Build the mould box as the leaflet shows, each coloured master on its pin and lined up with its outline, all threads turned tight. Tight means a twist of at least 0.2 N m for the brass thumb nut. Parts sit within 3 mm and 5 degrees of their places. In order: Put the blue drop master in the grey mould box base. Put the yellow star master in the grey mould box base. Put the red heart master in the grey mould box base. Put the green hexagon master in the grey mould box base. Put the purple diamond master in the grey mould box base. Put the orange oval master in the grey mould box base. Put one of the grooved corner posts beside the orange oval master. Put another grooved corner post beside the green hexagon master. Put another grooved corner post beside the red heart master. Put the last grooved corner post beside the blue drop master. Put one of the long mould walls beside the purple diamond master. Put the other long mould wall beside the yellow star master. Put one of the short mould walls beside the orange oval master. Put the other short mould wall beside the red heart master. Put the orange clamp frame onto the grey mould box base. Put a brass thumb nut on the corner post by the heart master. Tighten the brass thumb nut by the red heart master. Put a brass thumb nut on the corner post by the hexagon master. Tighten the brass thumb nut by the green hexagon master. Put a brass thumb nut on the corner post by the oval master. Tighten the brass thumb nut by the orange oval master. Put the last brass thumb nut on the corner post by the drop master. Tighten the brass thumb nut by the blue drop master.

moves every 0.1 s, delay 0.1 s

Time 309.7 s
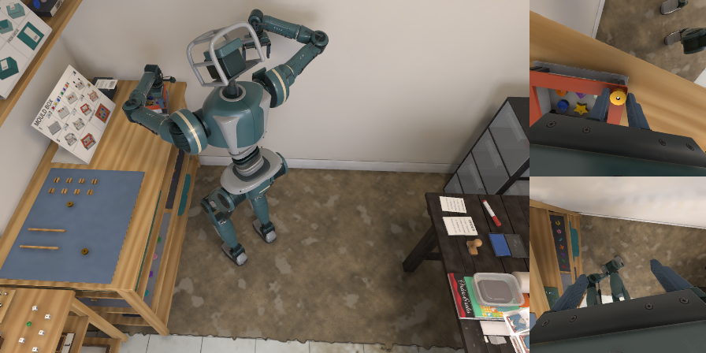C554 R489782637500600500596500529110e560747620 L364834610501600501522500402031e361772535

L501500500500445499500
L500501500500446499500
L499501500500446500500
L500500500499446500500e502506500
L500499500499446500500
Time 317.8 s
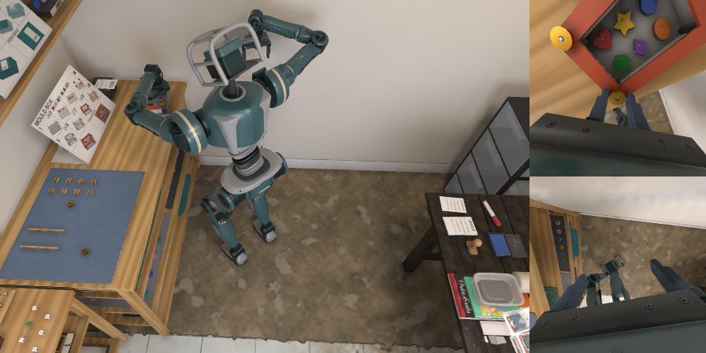C554 R489782637500600500596500529110e560747620 L364834610501600500559499581031e362776535

L500501499500445500500
L500501500500446500500
L500500500499446500500
L500500500499446500500
L500500500500445500500
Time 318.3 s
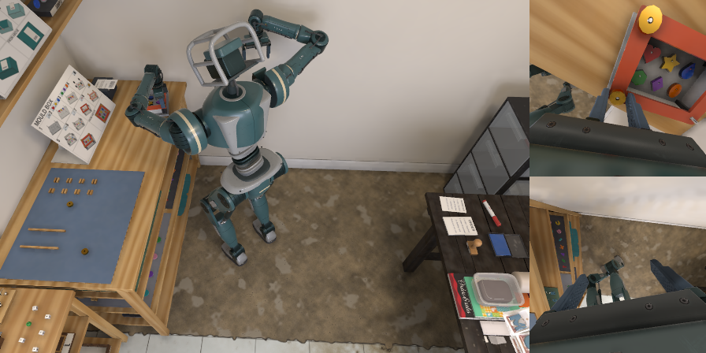C554 R489782637500600500596500529110e560747620 L364834610501600500461500592031e362778535

L500500500500445500500
L500500500500450500500
L500500500500469500500
hold
hold
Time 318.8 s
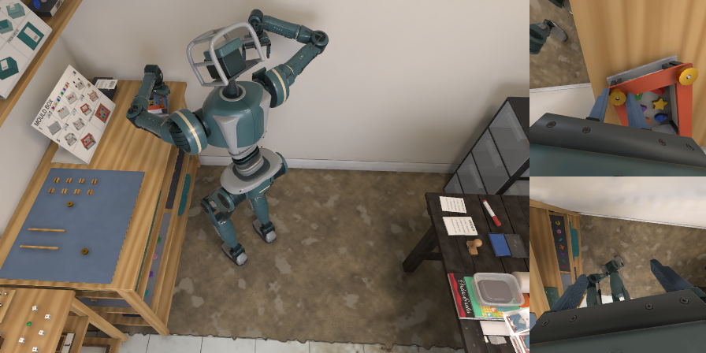C554 R489782637500600500596500529110e560747620 L364834610501600501407501536031e363781535

L500500500500500500500
hold
L500500500500500500492
L500500500500501500500
L500500500500506500500
L500500500500525500500
L500500500500544500500
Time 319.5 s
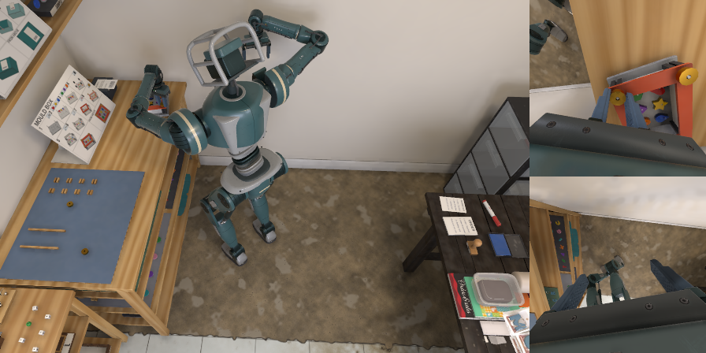C554 R489782637500600500596500529110e560747620 L364834610501600501408501539026e363781535

L500500500500552500496
L500500500500554500500
L500500500500555500500
L500499500501555500500
L500499500501554500500
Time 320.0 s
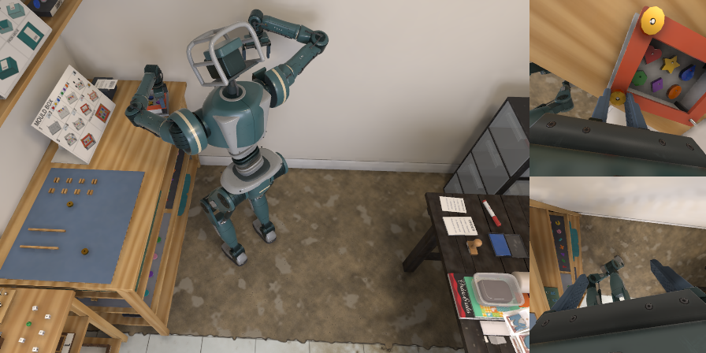C554 R489782637500600500596500529110e560747620 L364834610501600500478500598026e362778535

L500499500500554500500
L500499500500555500500
L500499500501555500500
L500499500501554500500
L500499500500554500500
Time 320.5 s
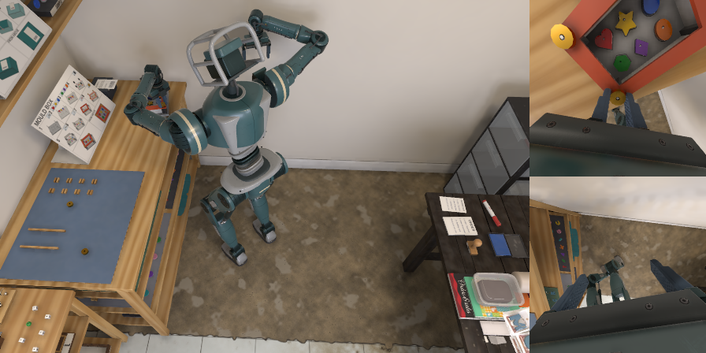C554 R489782637500600500596500529110e560747620 L364834610502600501573499568025e361776535

L500499500500554500500
L500499500501555500500
L500499500501555500500
L500499500500554500500
L500499500500554500500
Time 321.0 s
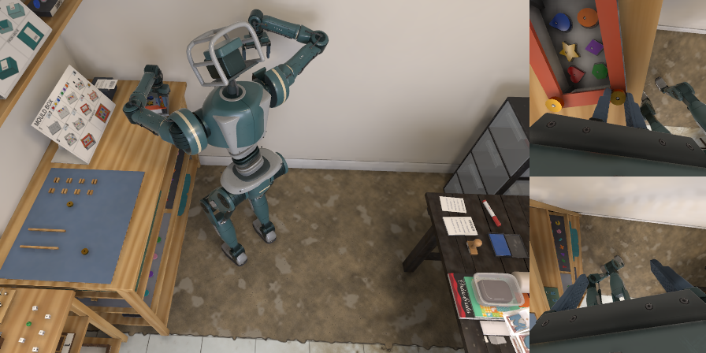C554 R489782637500600500596500529110e560747620 L364834610502600501596499472024e361774535

L500499501500555500500
L500499501501555500500
L500499500501554500500
L500499500500554500500
L500499500500555500500
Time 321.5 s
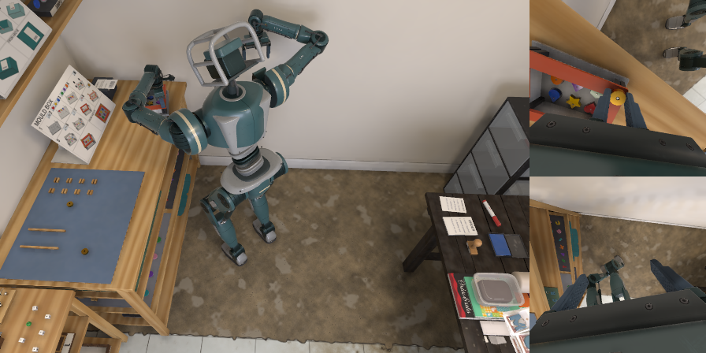C554 R489782637500600500596500529110e560747620 L364834610502600500525500403025e361773535

L500499501501555500500
L500499500501552500500
L499499500500539500500
L499499500500525500500
L499499500500519500500
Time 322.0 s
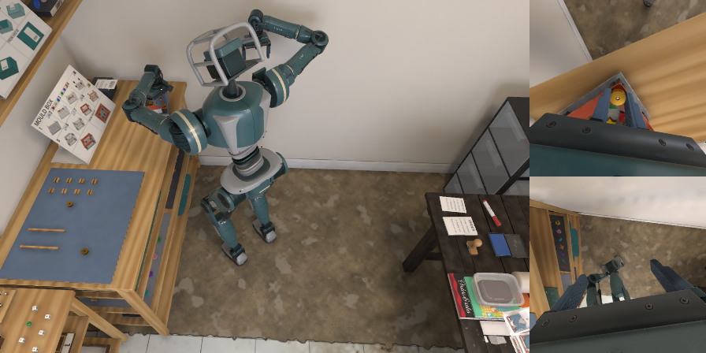C554 R489782637500600500596500529110e560747620 L365834610502600500436501423025e361772535

L500499500500518500500
L500499500501518501500
L499499500501520500500
L499499500500533500500
L499499500500543500506
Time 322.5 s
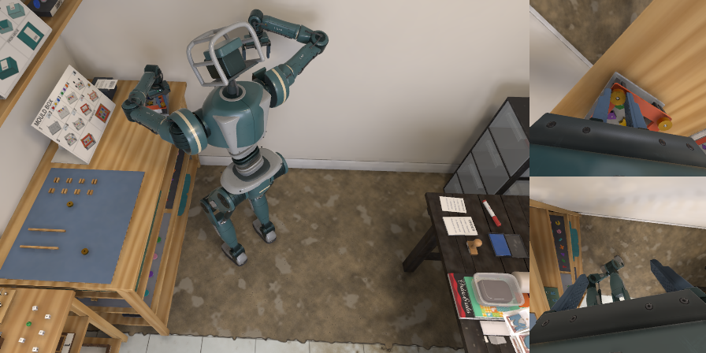C554 R489782637500600500596500529110e560747620 L365834610502600501412502452025e360771535

L499499500500529500500
L500500500500505500500
L501501500500477500500
L501501500500456500500
L500500500499447500500
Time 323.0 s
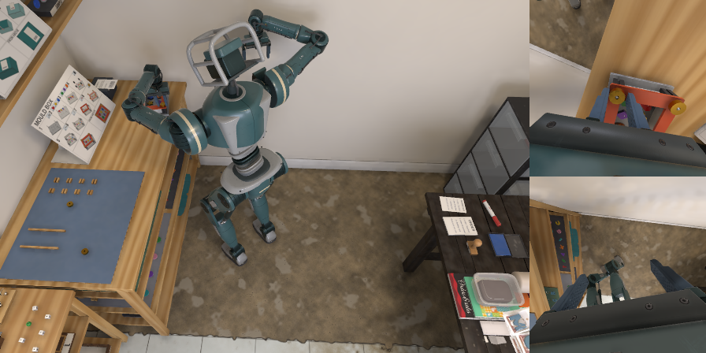C554 R489782637500600500596500529110e560747620 L364834610502600501403502475031e360771535

L500500500499446500500
L501500500500446500500
L500500500500445500500
L500500500500445500500
L500500500500446500500
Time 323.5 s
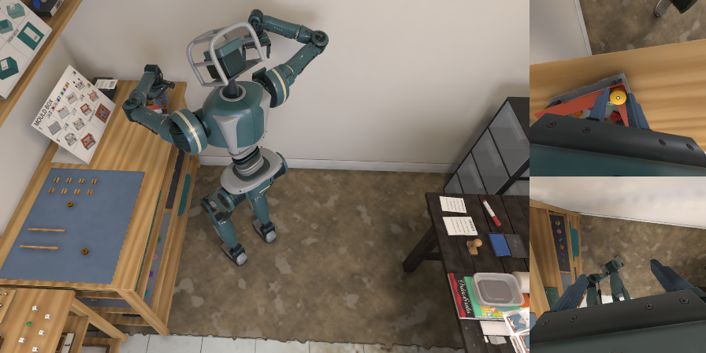C554 R489782637500600500596500529110e560747620 L364834610501600500471501404031e361772535

L500500500500446500500
L500500500500445500500e501507500
L500500500500445500500
L500501500500446500500
L500500500500446500500
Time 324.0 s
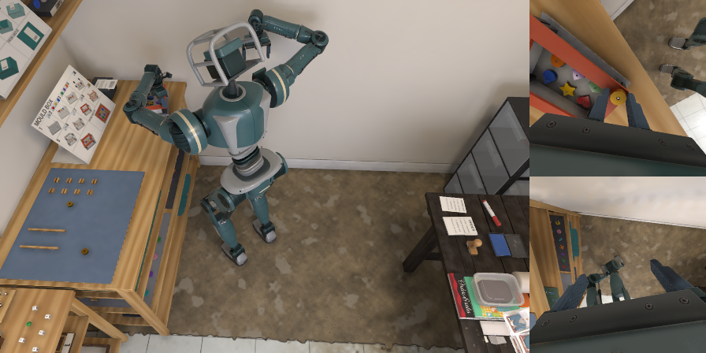C554 R489782637500600500596500529110e560747620 L364834610501600501568500427031e361774535

L501500500500446500500
L501500500500446500500
L500500500500445500500
L500500500500445500500
L500500500500446500500
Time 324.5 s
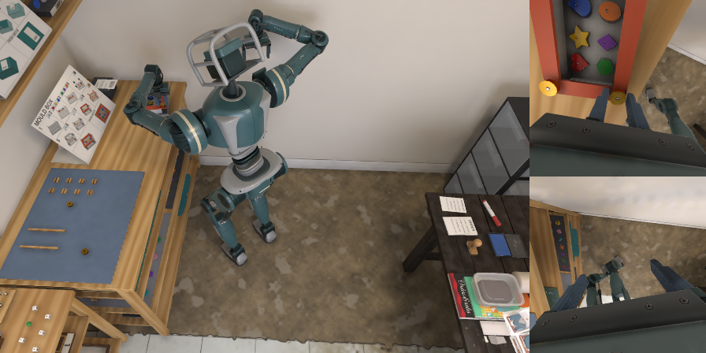C554 R489782637500600500596500529110e560747620 L364834610501600501598499521031e361776535

L500500500500446500500
L500500499499446499500
L500500499500446499500
L500501500500445500500
L500500500499445500500
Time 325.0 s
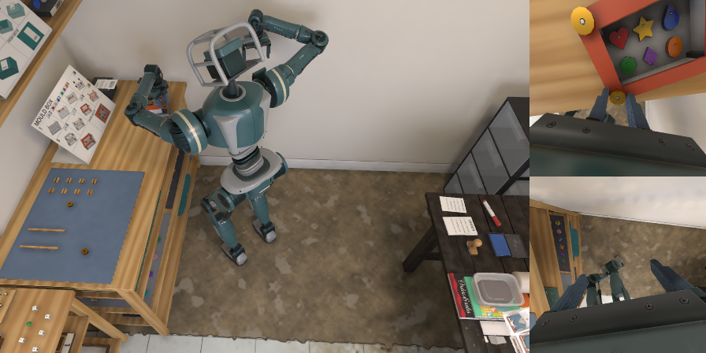C554 R489782637500600500596500529110e560747620 L364834610502600501532499595031e362777535

L500500500499446500500
L500500500500446500500
L500500500500446500500
L500500500499446500500
L500500500499449500500
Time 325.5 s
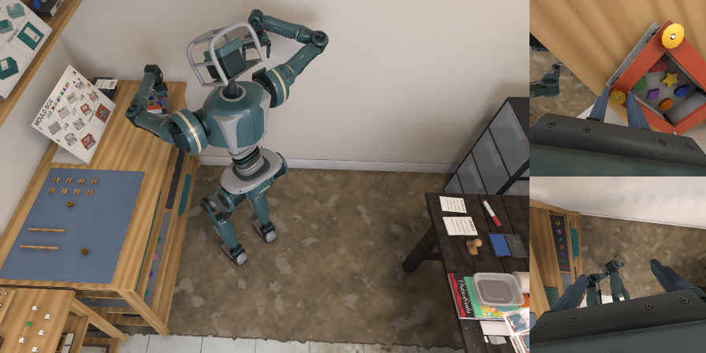C554 R489782637500600500596500529110e560747620 L364834610501600501434500575031e362780535

L500500500500468500500
hold
hold
L500500500500500500500
hold
L500500500500500500492
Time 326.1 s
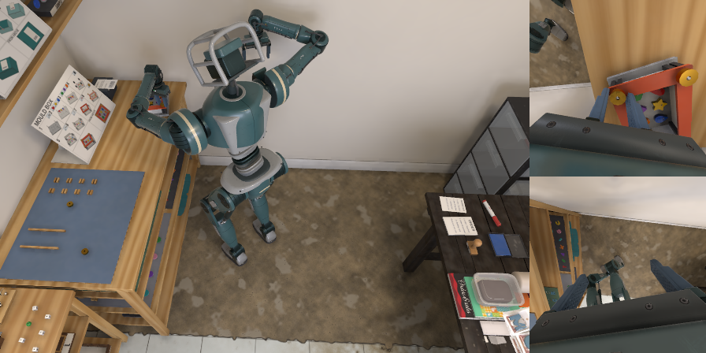C554 R489782637500600500596500529110e560747620 L364834610501600501406501535031e363781535

L500500500500501500500
L500500500500506500500
L500500500500525500500
L500500500500544500496
L500500500500553500500
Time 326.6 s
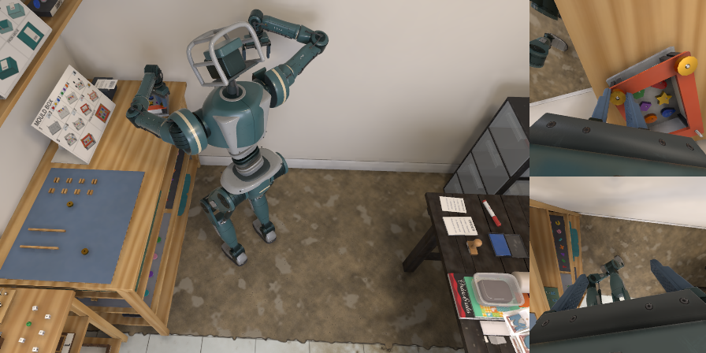C554 R489782637500600500596500529110e560747620 L364834610501600500419501559025e363780535

L500500500500554500500
L500500500501554500500
L500500500501554500500
L500500500500555500500
L500500500500555500500
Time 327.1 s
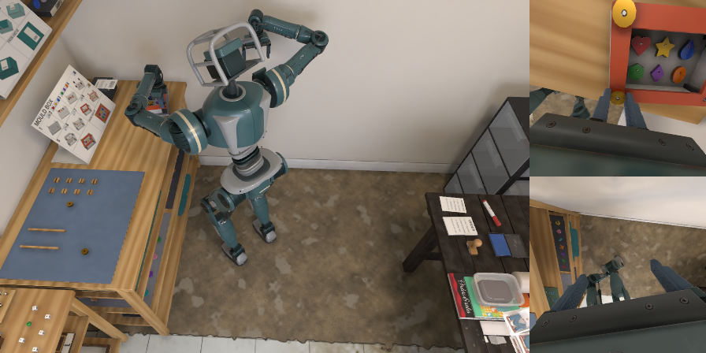C554 R489782637500600500596500529110e560747620 L364834610501600500509500600025e362778535

L500499500501554500500
L500499500501554500500
L500499500501555500500
L500499500500555500500
L500499500500554500500
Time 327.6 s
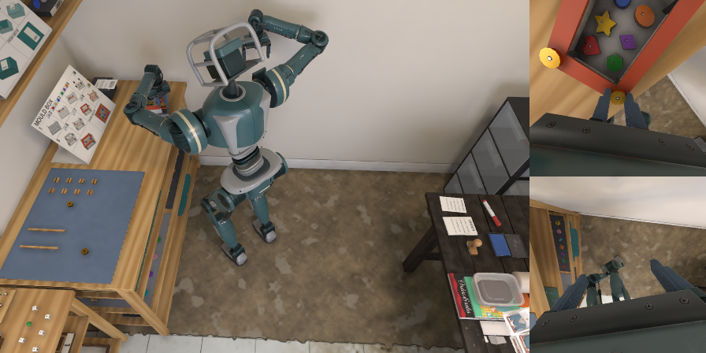C554 R489782637500600500596500529110e560747620 L364834610501600500590499543024e361776535

L500499501501554500500
L500499500501555500500
L500499500501555500500
L500499500500554500500
L500499500500554500500
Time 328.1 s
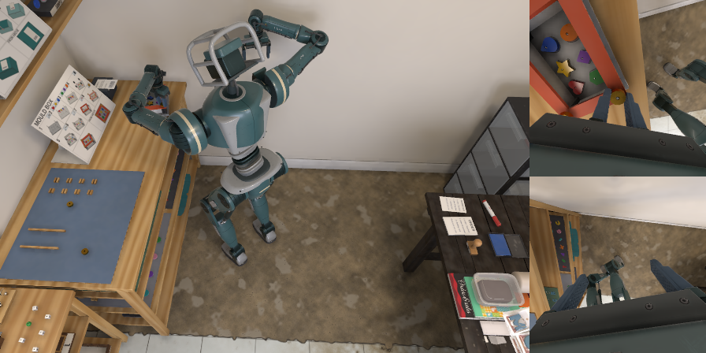C554 R489782637500600500596500529110e560747620 L364834610501600501583499444024e361774535

L500499501500555500500
L500499501500555500500
L500499500501554500500
L500499500501554500500
L500499500500555500500
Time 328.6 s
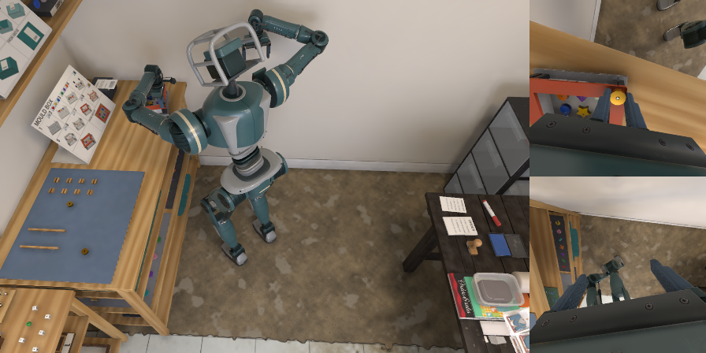C554 R489782637500600500596500529110e560747620 L364834610501600501494501400025e361773535

L500499500500552500500
L499499500500539500500
L499499500500526500500
L499499500500519500500
L500499500500518500500
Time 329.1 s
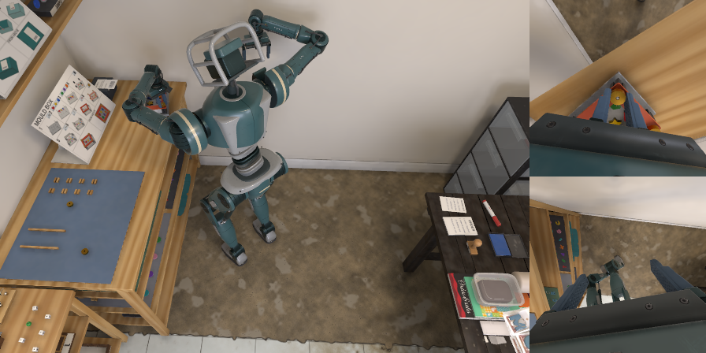C554 R489782637500600500596500529110e560747620 L365834610502600500427501431024e361772535

L500499500500518500500
L499499500500520500500
L499499500501533500500
L499499500501543500507
L499499500500529500500
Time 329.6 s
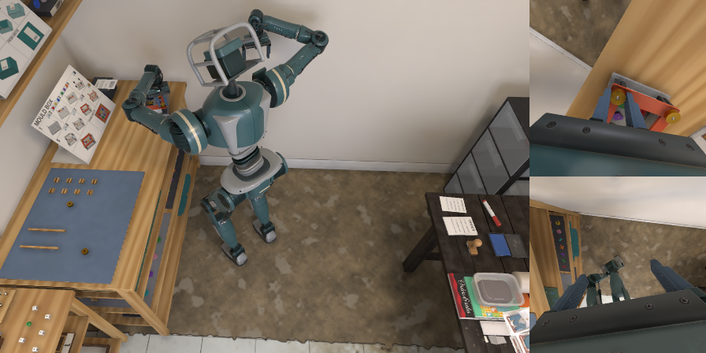C554 R489782637500600500596500529110e560747620 L365834610502600501403502474024e360771535

L499499500500505500500
L499499500500477500500
L499499500500455500500
L499499500500446500500
L501500500499445500500
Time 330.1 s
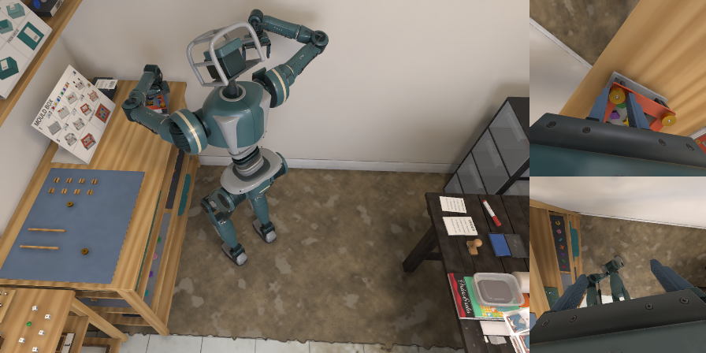C554 R489782637500600500596500529110e560747620 L364834610502600501414502448031e360771535

L501500500499445500500
L501500500500446500500
L500501500500446500500
L500501500500446500500
L500500500500446500500
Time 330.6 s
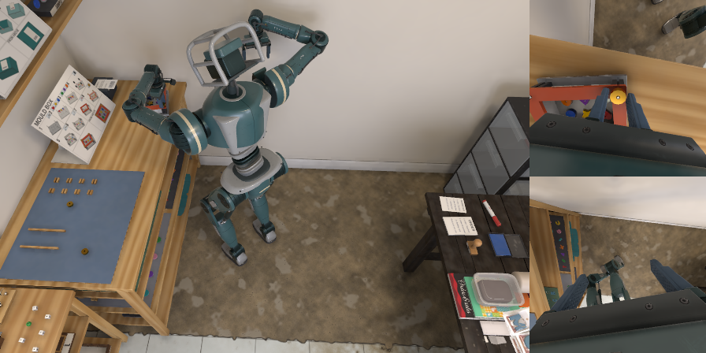C554 R489782637500600500596500529110e560747620 L364834610501600500501500400031e361772535

L500500500500445500500
L500500500500445500500
L501500500500446500500
L501500500500446500500
L500500500500446500500
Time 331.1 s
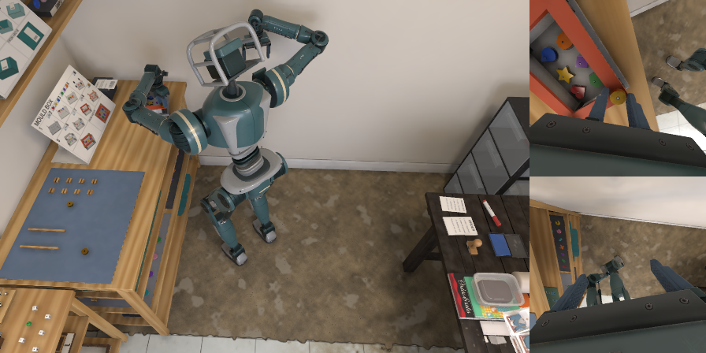C554 R489782637500600500596500529110e560747620 L365834610501600501587499450031e361773535

L500500500500446500500e501506500
L500500500500445500500
L500500500500445500500
L500500500500446500500
L500501500500446499500
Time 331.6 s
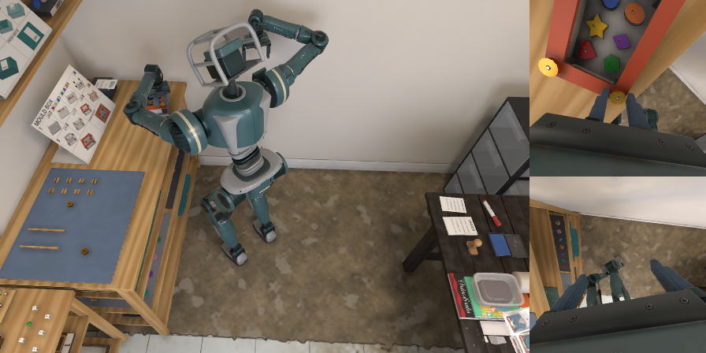C554 R489782637500600500596500529110e560747620 L364834610501600501587499550031e361775535

L500500500500446500500
L500500499499446500500
L500500500499446500500
L500500500500445500500
L500500500500449500500
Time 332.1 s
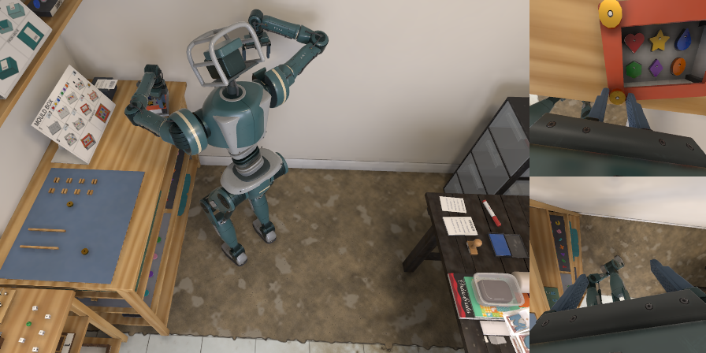C554 R489782637500600500596500529110e560747620 L364834610501600500502500600031e362777535

L500500499500469500500
L500500500500489500500
hold
hold
L500500500500502500489
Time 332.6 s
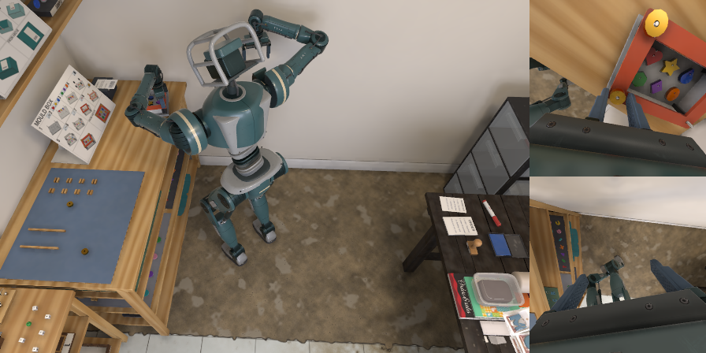C554 R489782637500600500596500529110e560747620 L364834610501600501463500593031e362778535

L500500500500506500500
L500500500500524500500
L500500500500543500500
L500500500500552500500
L500500500500553500495
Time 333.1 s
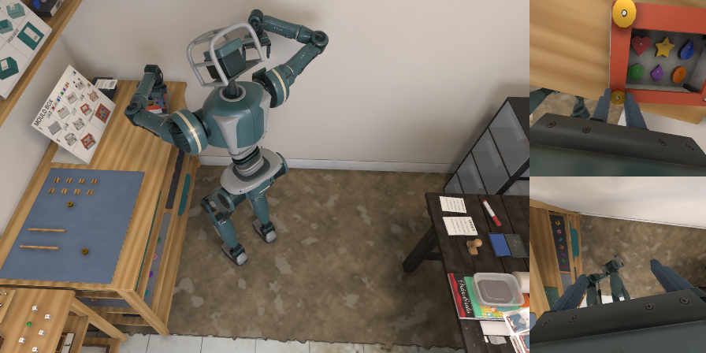C554 R489782637500600500596500529110e560747620 L364834610501600500508500600024e362777535

L500500500500553500500
L500500500500553500500
L500500500501553500500
L500499500501553500500
L500499500500554500500
